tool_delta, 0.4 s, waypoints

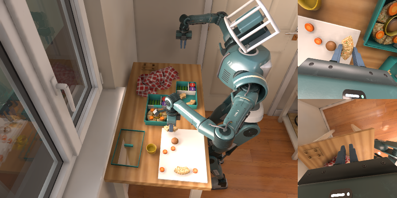R 225 945 1522, 1 100 0, 99 -1 -11, 13. L 96 1033 837, 0 100 0, 11 0 99, 32. Base. Camera 1099, -2 70 72, 100 3 0

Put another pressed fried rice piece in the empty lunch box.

R500500500 L471577473500500522497
